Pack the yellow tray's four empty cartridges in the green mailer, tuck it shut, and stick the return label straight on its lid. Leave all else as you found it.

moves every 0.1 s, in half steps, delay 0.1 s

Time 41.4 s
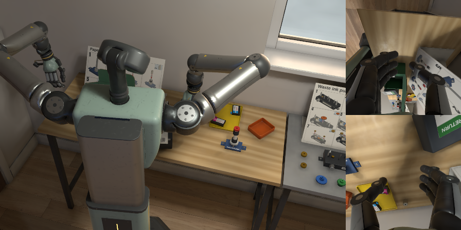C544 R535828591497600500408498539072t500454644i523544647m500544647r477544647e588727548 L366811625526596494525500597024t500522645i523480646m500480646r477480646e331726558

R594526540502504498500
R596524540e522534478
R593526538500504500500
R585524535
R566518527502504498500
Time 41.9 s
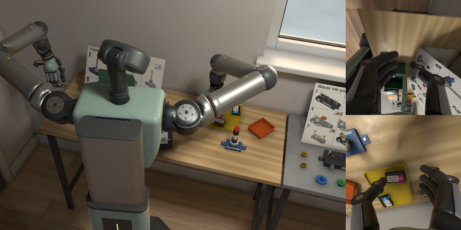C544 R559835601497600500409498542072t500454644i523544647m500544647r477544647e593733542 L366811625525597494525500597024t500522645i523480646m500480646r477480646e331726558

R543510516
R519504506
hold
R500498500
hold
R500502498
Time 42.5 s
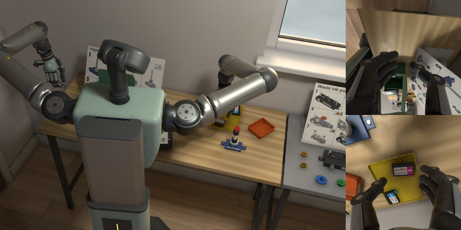C544 R567837604498600501410498543072t500454644i523544647m500544647r477544647e594735541 L366811625525597494525500597024t500522645i523480646m500480646r477480646e331726558

R498516498
R498532500e497528514
R498540502
R500544500
R500534500
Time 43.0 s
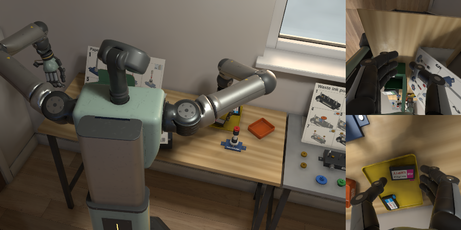C544 R567846605498600501410498543072t500454644i523544647m500544647r477544647e593740544 L366811625525597494525500597024t500522645i523480646m500480646r477480646e331726558

R500524498
R498514498e500518504
R500506496e500518502
R509500495
R517498492
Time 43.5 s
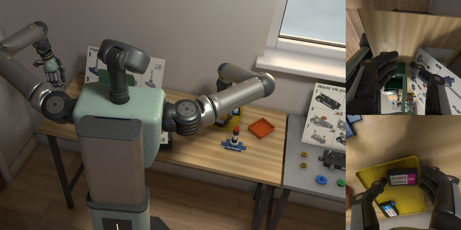C544 R567850605499600501410498543072t500454644i523544647m500544647r477544647e594744544 L366811625525597494525500597024t500522645i523480646m500480646r477480646e331726558

R523498488
R523498488
R513500491
R502504496
R496510500
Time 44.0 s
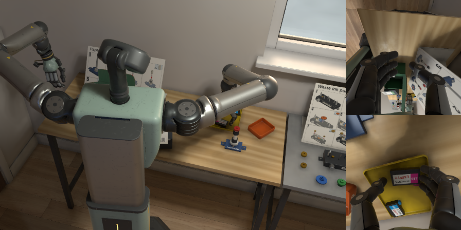C544 R571850603498600501410498543072t500454644i523544647m500544647r477544647e595744541 L366811625525597494525500597024t500522645i523480646m500480646r477480646e331726558

R496512500
R498508500
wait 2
Rt500502501i500498500m500498500r500498500
Rt500505501i500495500m500495500r500495500
Rt500505500 L500498498
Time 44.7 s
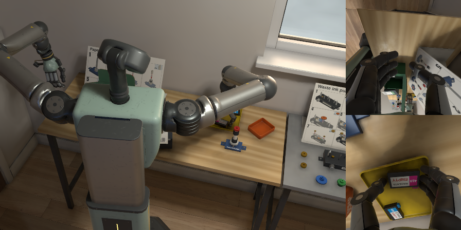C544 R571852603499600501410498543071t500454645i523544647m500543647r477543647e595745542 L366811625525597494525500597024t500522645i523480646m500480646r477480646e331726558

Rt500505500i500495500m500495500r500495500
Rt500500499i500495500m500495500r500495500
Rt500512498i500494499m500494499r500494499
Rt500526495i500488498m500488498r500488498
Rt500537490i500484497m500483497r500483497
R500496498i500484497
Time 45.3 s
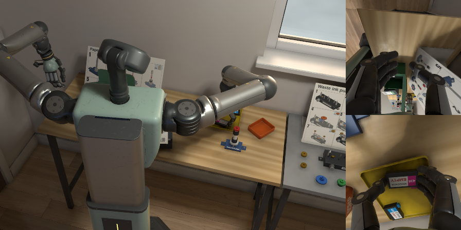C544 R571852603499600501410498543062t500458644i523538646m500539646r477538646e595745542 L366811625525597494525500597024t500522645i523480646m500480646r477480646e331726558

R500482498t500535490i500481497m500481497r500481497
R500466498t500533491i500482497r500482497
R500454498t500531492i500483497m500482497r500483497
R500452498t500530493i500484498m500483498
R500460498t500529494m500484498r500484498
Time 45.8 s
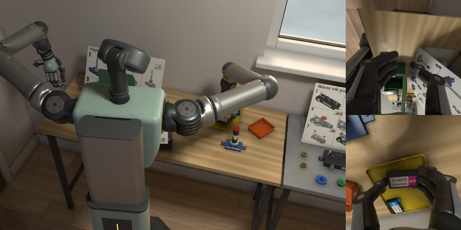C544 R571845603499600501410498543061t500459644i523538646m500539646r477538646e596742539 L366811625525597494525500597024t500522645i523480646m500480646r477480646e331726558

R500470498i500485498
R500484498t500528494r500485498
hold
hold
hold
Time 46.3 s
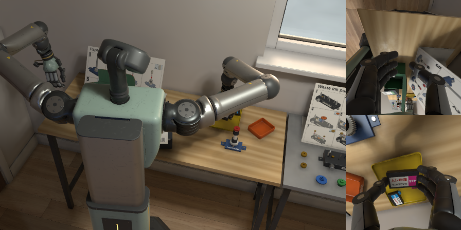C544 R571840603498600501410498543062t500459644i523538647m500539646r477538647e596741538 L366811625525597494525500597024t500522645i523480646m500480646r477480646e331726558

hold
R479492490
R454482479500498500500
R431474471e493486509
R417470463500498500500e491482513
R409466461500496500500e486482521
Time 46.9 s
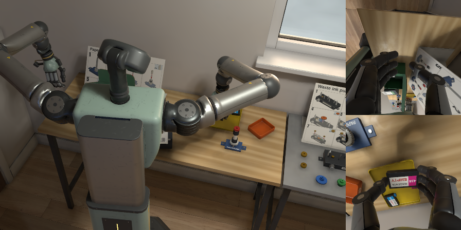C544 R559836598499600501409498542062t500459644i523538647m500539646r477538647e596739539 L366811625525597494525500597024t500522645i523480646m500480646r477480646e331726558

R409466461498496500500e483484528
R409468461498496502500e476478534
R408468460500496502500e470462537
R408468460500496500500e464454543
R409466461
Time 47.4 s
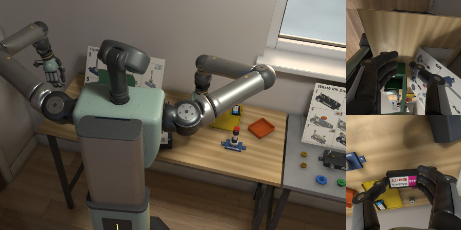C544 R534827588499600501408498539062t500459644i523538647m500539646r477538647e589730548 L366811625525597494525500597024t500522645i523480646m500480646r477480646e331726558

R408468460498496502500
R407468462
R407474466500496502500e432454553
R404478474500496500500e416446558
R404482480498496500500e410460557
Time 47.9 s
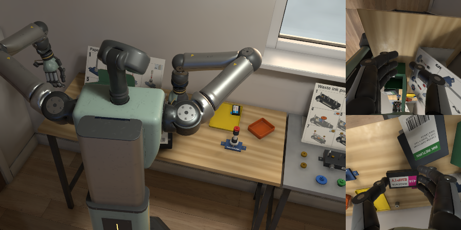C544 R508819579499600501407498535062t500459644i523538647m500539646r477538647e572719563 L366811625525597494525500597024t500522645i523480646m500480646r477480646e331726558

R399486486500496502500e408476555
R400492494500496502500e406486551
R400498500500496502500
R399504508500496500500
R398508514500496500500
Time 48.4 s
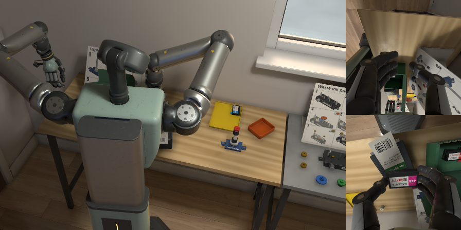C544 R479817578499600500405499532062t500459644i523538647m500539646r477538647e544715577 L366811625525597494525500597024t500522645i523480646m500480646r477480646e331726558

R401514520500496502500
R403516524502496502500e405514523
R405518525502496502500e404512514
R405518525
R407518525500496502500
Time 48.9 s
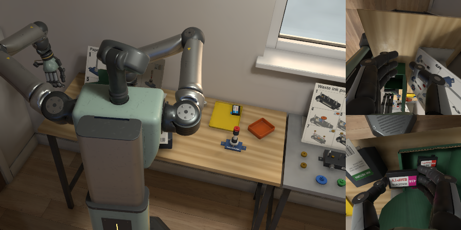C544 R451821585499600500404499529062t500459644i523538647m500539646r477538647e517719583 L366811625525597494525500597024t500522645i523480646m500480646r477480646e331726558

R413516523
R434512517502498500500
R459506510502498500500
R482502502502498502500
R496498500
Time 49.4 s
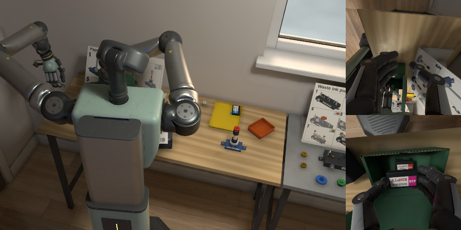C544 R433825590499600500403499526062t500459644i523538647m500539646r477538647e501723583 L366811625526596494525500597024t500522645i523480646m500480646r477480646e331726558

hold
R502498498
hold
hold
hold
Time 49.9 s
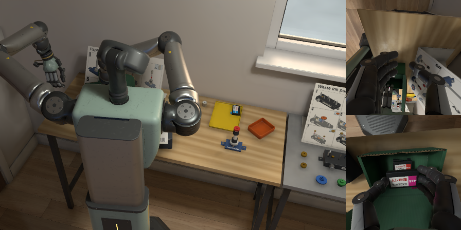C544 R433825590498600500403498526062t500459644i523538647m500539646r477538647e501723583 L366811625526596494525500597024t500522645i523480646m500480646r477480646e331726558

R504498498
hold
hold
hold
R506520503
R507544507
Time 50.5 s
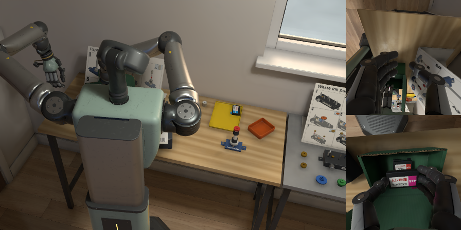C544 R433825590498600500403498526062t500459644i523538647m500539646r477538647e502725583 L366811625526596494525500597024t500522645i523480646m500480646r477480646e331726558

R506558505
R504562502
R502556498
R500540496
R502528498
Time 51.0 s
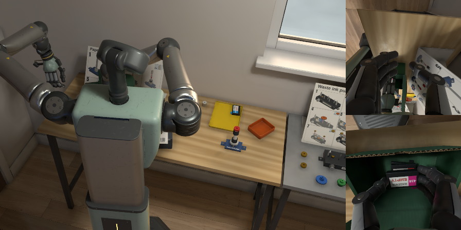C544 R434841592499600500403499526062t500459644i523538647m500539646r477538647e500735585 L366811625525596494525500597024t500522645i523480646m500480646r477480646e331726558

R502520498
R502510498
hold
hold
Rt500521496i500488498m500488498r500488498
Rt500507500i500496500m500496500r500496500
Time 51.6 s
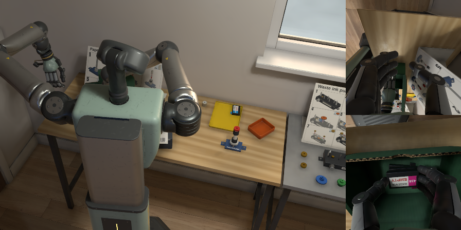C544 R434845592498600500403498526065t500457645i523539647m500540647r477539647e499737585 L366811625526596494525500597024t500522645i523480646m500480646r477480646e331726558

Rt500499500i500501500m500501500r500501500
hold
Ri500501500m500501500r500501500
Rt500500499i500501500m500501500r500501500
Rt500498500i500503500m500503500r500503500
Rt500497500i500504500m500504500r500504500
Rt500497500m500503500
Rt500498500
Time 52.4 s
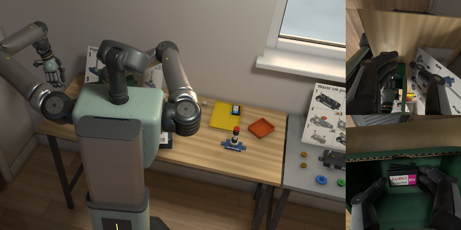C544 R434845592498600500403498526071t500454644i523543647m500544647r477543647e499737586 L366811625525596494525500597024t500522645i523480646m500480646r477480646e331726558

hold
R500490498t500500501
R500484498
R502488498
R502494498
hold
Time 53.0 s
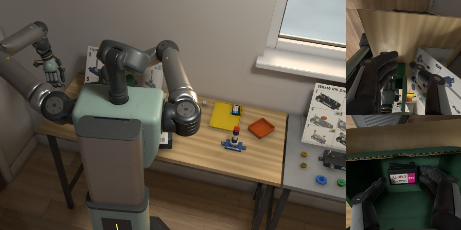C544 R434843591499600500403498526072t500454645i523544647m500544647r477544647e500736585 L366811625525596494525500597024t500522645i523480646m500480646r477480646e331726558

hold
R500472498t500498500i500502500m500502500r500502500
R502444498t500495500i500506500m500506500r500506500
R506424497500502500500t500491500i500509500m500509500r500509500
R517418492500504500500t500489500i500511500m500511500r500511500e525450492
